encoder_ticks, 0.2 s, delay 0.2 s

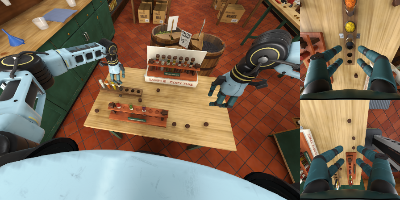R joints 118 63 -112 126 -78 86 61, 384 -221 312, 0 0 -100, -100 2 0, 30, tips 19 -23 131, 19 23 131, -19 23 131, -19 -23 131. L joints 81 43 -98 71 -92 75 29, 559 285 151, 0 0 -100, 100 0 0, 36, tips 19 26 131, 19 -27 131, -19 -26 131, -19 26 131. Torso joints 802. Base. Head 9 59. Camera 120 11 686, 50 8 -86, 16 -99 0
3396,2769,770,3484,1159,3021,2740,30,19,-23,131,19,23,131,-19,23,131,-19,-23,131,2972,2538,935,2861,1005,2897,2377,36,19,26,131,19,-27,131,-19,-26,131,-19,26,131,802,0,0,2048,2151,2724

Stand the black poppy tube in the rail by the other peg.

3396,2769,770,3484,1159,3021,2740,30,19,-23,131,19,24,131,-19,22,130,-19,-22,130,2941,2520,927,2834,993,2866,2375,36,19,25,131,19,-27,131,-19,-26,131,-19,26,131,802,0,0,2048,2152,2724
